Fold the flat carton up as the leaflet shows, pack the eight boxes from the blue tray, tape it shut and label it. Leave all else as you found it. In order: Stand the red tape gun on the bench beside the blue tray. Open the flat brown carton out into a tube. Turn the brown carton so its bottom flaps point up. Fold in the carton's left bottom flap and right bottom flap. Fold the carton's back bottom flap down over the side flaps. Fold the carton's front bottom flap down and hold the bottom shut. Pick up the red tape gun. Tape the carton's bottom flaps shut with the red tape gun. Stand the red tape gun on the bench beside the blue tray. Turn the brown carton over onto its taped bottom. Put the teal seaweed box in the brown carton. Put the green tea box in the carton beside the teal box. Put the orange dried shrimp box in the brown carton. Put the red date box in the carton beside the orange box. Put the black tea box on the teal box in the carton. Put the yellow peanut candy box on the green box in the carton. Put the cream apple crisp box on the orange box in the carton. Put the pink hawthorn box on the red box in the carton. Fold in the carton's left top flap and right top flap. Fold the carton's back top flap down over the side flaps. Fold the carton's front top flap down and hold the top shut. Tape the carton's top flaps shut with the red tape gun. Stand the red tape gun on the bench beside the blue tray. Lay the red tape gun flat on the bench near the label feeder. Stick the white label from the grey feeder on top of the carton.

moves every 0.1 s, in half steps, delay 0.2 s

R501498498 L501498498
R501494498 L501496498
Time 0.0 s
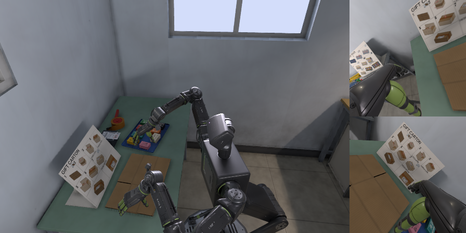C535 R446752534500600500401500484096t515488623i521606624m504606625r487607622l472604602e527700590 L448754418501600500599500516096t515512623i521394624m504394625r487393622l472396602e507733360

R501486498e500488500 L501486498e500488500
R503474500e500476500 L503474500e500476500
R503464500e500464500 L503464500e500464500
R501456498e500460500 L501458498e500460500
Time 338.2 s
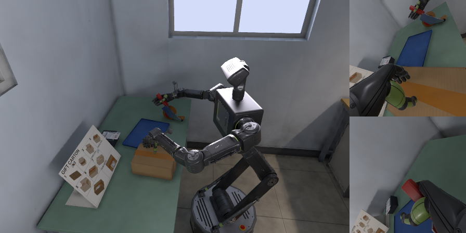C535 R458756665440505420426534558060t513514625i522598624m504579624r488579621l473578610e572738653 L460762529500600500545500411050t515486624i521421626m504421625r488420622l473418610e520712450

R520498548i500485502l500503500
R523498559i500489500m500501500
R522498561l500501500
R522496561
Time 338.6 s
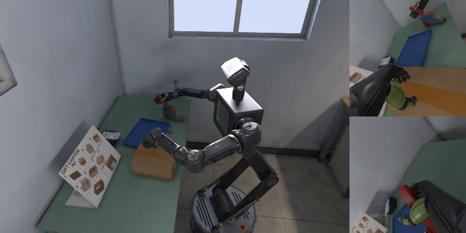C535 R461756674440505420426534558056t515512625i521584626m504582625r487582622l473584609e570737653 L461762529500600500545500411050t515486624i521421626m504421625r488420622l473418610e520712450

R522496555
R515496531
hold
R503496500
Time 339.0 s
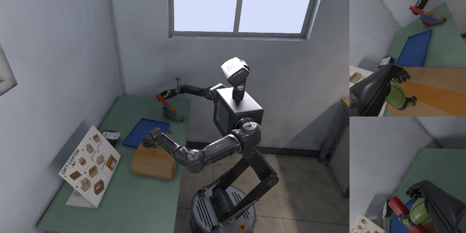C535 R465756685440504420425534557056t515511625i521582625m504582625r487582622l473585609e565734655 L460762529500600500545500411050t515486624i521421626m504421625r488420622l473418610e520712450

hold
hold
R498464512t500504499i500495500m500495500r500495500l500494500e495476512
R496428523e493458520
R498412512t500504500i500495500r500495500e510456519
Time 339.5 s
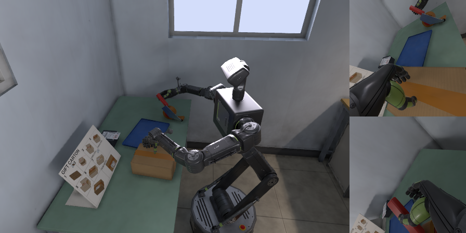C535 R465755686440504420426534557056t515512625i521582625m504582625r487582622l473585609e564732656 L460762529500600500545500411050t515486624i521421626m504421625r488420622l473418610e520712450

R505412491t500504500i500498500m500499500
R508410481t501515498i500493499m500497499
R508418478t500504500i500497500m500499500
R504448485t501513498i500493499m500495499
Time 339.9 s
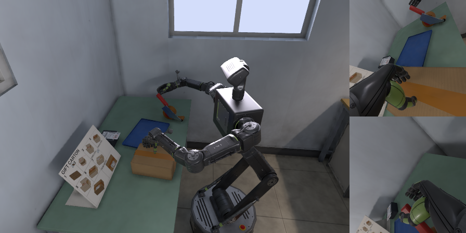C535 R465737687440505420426534558045t515517624i521577625m504578625r488577622l473579609e570724660 L460762529500600500545500411050t515486624i521421626m504421625r488420622l473418610e520711450

Rt499493501i500503501m500500501
hold
hold
R504496498i500502500m500501500
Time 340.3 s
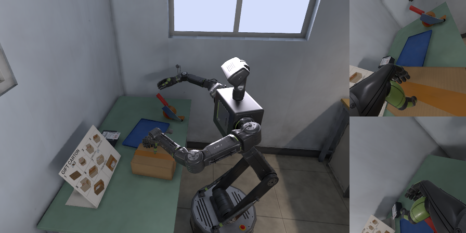C535 R465728685440505420426534558035t515524624i521573625m504575625r488577622l473579609e572722661 L461762528500600500545500411050t515486624i521421626m504421625r488420622l473418610e520711450

B498496505
B494488513
B490479523
B487471532
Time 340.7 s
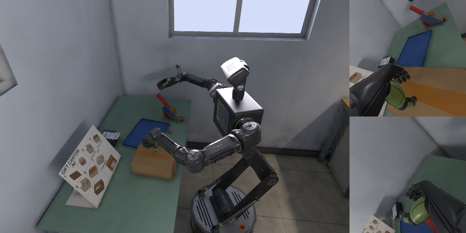C535 R464728685441505419425534557043t514518624i521576625m504576625r488577622l473579609e570722663 L461762528500600500546500411050t515486624i521421626m504421625r488420622l473418610e522711451

B484463541
B481457548
B479452553
B477448557
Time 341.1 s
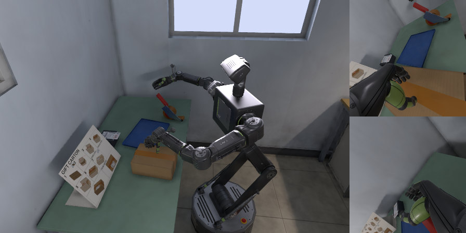C535 R452728686450504414419534549043t514518624i521576625m504576625r488577622l473579609e558722676 L465762530500600500555500417050t515486624i521421626m504421625r488420622l473418610e535711460

B476445561
B476444563
B476444563
B476445561
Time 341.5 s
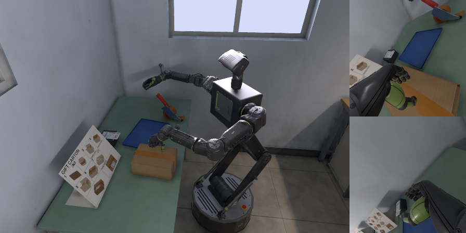C535 R431728684466504406412534533043t514518624i521576625m504576625r488577622l473579609e536722694 L472762533500600500569500428050t515486624i521421626m504421625r488420622l473418610e553711477

B477447558
B479451554
B481457549
B484463542
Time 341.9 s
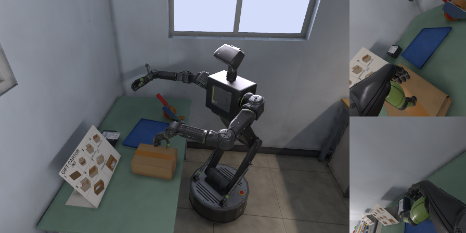C535 R410728679484504401407534517043t514518624i521576625m504576625r488577622l473579609e513722707 L478762538500600500581500442050t515486624i521421626m504421625r488420622l473418610e568711497

B487470533
B490478524
B493487516
hold
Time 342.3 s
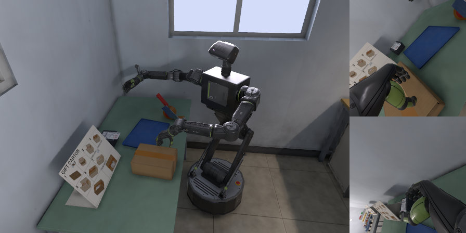C535 R397728673496504400406534506043t514518624i521576625m504576625r488577622l473579609e498722713 L481762541500600500588500452050t515486624i521421626m504421625r488420622l473418610e575711509

hold
hold
hold
hold
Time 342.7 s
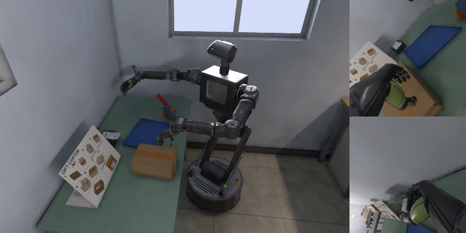C535 R396728671498505400406534504043t514518624i521576625m504576625r488577622l473579609e497722713 L482762541500600500588500453050t515486624i521421626m504421625r488420622l473418610e576711510

hold
hold
hold
hold
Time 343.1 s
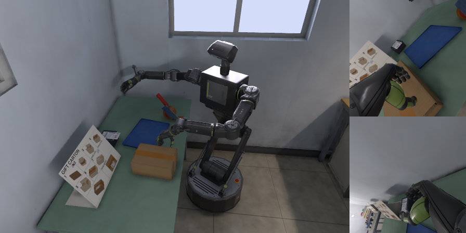C535 R395729672498504400406534504043t514518624i521576625m504576625r488577622l473579609e496722713 L482762541500600500588500453050t515486624i521421626m504421625r488420622l473418610e576711511

hold
R538466495
R573434491
R590422490
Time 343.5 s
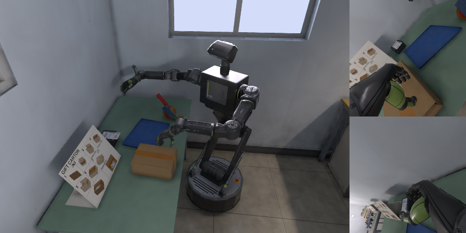C535 R396728671497505400406534504043t514518624i521576625m504576625r488577622l473579609e499722715 L482762541500600500588500453050t515486624i521421626m504421625r488420622l473418610e576711511

R588422488
R584424487
R581426488
R581424488
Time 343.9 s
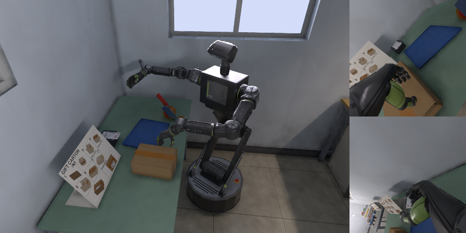C535 R414712669497505400406534505043t514518624i521576625m504576625r488577622l473579609e516718722 L482762541500600500588500453050t515486624i521421626m504421625r488420622l473418610e576711511

R583424489
R586426489
R580430489
R549456492e524498502
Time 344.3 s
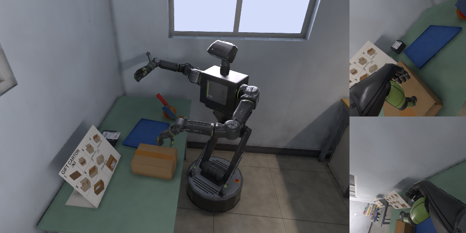C535 R432696666497505400406534505043t514518624i521576625m504576625r488577622l473579609e529713726 L482762541500600500588500453050t515486624i521421626m504421625r488420622l473418610e576711511

R517484496
R500498500
hold
hold
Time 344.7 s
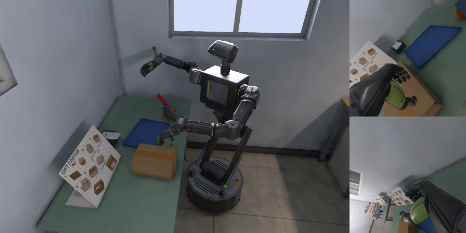C535 R440688664497505400406534505044t514518624i521576625m504576625r488577622l473579609e532713726 L482762541500600500588500453050t515486624i521421626m504421625r488420622l473418610e575711511

hold
R506496500
hold
R503496500
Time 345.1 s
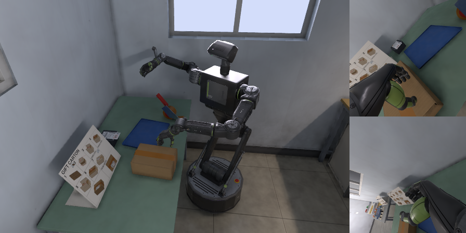C535 R440688665497505400406534504044t514518624i521576625m504576625r488577622l473579609e532713726 L482762541500600500588500453050t515486624i521421626m504421625r488420622l473418610e576711511

hold
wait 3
R501496498502500501500
R500492497505498504500
R500488494510498506500
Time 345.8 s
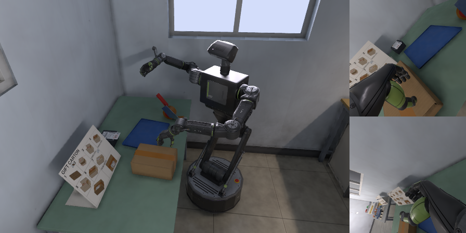C535 R440688665497505400406534504044t514518624i521576625m504576625r488577622l473579609e532713726 L482762541500600500588500453050t515486624i521421626m504421625r488420622l473418610e576711511

R498484493516496509500
R498478490519494511500e480472504
R496474489521494512500e482464506
R496472483524494515500e476462503
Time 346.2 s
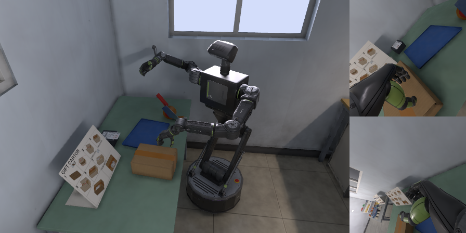C535 R439686664499514401404529505044t514518624i521576625m504576625r488577622l473579609e529708727 L482762541500600500588500453050t515486624i521421626m504421625r488420622l473418610e576711511

R494470479528492516500e466458500
R492466475531488519500e460452498
R492466469533486520500e457452495
R491466461533484523500e452454491 Le500500500
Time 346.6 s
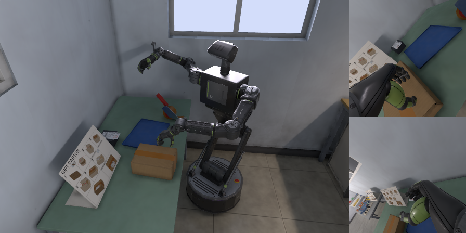C535 R438681660502534406402517504044t514518624i521576625m504576625r488577622l473579609e522699727 L482762541500600500588500453050t515486624i521421626m504421625r488420622l473418610e576711511

R491466455533482523500e451454487
R492468451533480523500e443456481
R490470447533480523500e441458476
R488474443533478523500e432466469
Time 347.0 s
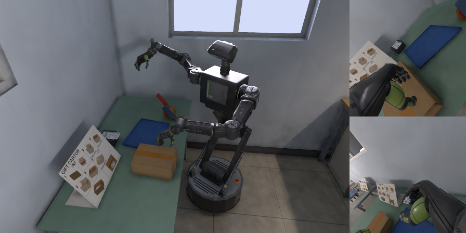C535 R435675652507557418400501493044t514518624i521576625m504576625r488577622l473579609e511688725 L482762541500600500588500453050t515486624i521421626m504421625r488420622l473418610e576711511

R489478438530474523500e433468464
R489486436529474522500e430480459
R488492437526474519500e433486456
R486498439521472518500e432500453
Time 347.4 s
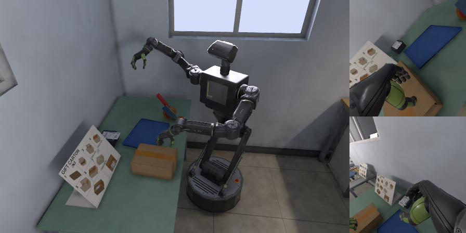C535 R432671640509577437404489474044t514518624i521576625m504576625r488577622l473579609e496681717 L482762541500600500588500453050t515486624i521421626m504421625r488420622l473418610e576711511

R487508441518472516500e433510449
R486514449514474512500e438522450
R486524454509476505500e446536452
R490524460501478498500e454540453
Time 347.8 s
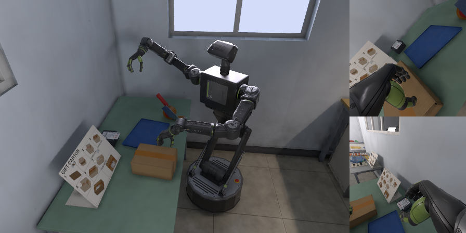C535 R428673628511587452413485452044t514518624i521576625m504576625r488577622l473579609e481684706 L482762541500600500588500453050t515486624i521421626m504421625r488420622l473418610e576711511

R494532466495482490500e463548460
R501526472486486480500e472548468
R510520479479490469500e481550476 Le499504502
R519510484471492460500e490548484 Le497500503
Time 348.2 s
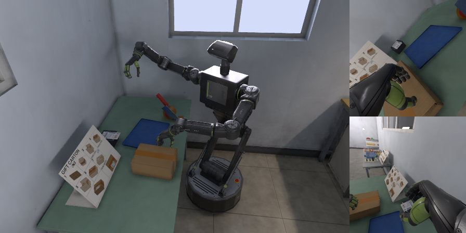C535 R425680619521586454421487440044t514518624i521576625m504576625r488577622l473579609e472693698 L482762541500600500588500453050t515486624i521421626m504421625r488420622l473418610e576712511

R523502491465496452500e498546493
R520496498463498448500e504548498
R515494507466500447500e507544501
R504498517468502452500e512544505
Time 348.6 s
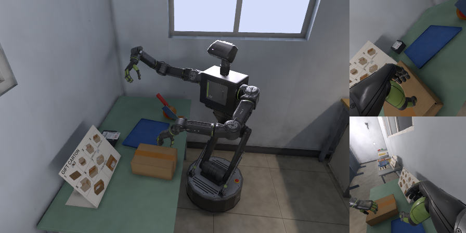C535 R429681616547563438422497438044t514518624i521576625m504576625r488577622l473579609e471703696 L482762541500600500589500453050t515486624i521421626m504421625r488420622l473418610e576712511

R492512525469506456500e518546510
R481530531474510460500e524552512
R474546540479516466500e530554515
R470562548483520470500e538558517
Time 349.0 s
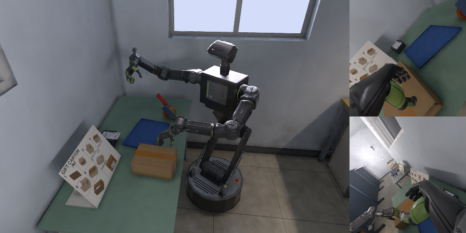C535 R429681619561526425421510439044t514518624i521576625m504576625r488577622l473579609e475714698 L482762541500600500588500453050t515486624i521421626m504421625r488420622l473418610e576712511

R468570557486524473500e546556520
R471576565488528477500e552554523
R476580571493530481500e556548524
R482578577496530483500e557538525
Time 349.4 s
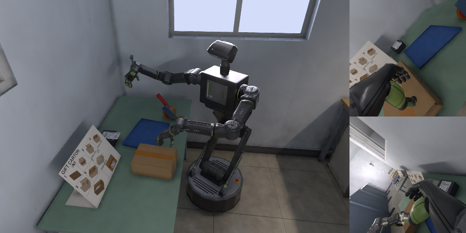C535 R421695631551502414415521451044t514518624i521576625m504576625r488577622l473579609e485727702 L482762541500600500588500453050t515486624i521421626m504421625r488420622l473418610e576712511

R487572581499530483500e557530525
R493566583502528486500e557524525
R498560582502528488500e555518525
R502552581502526488500e554512523
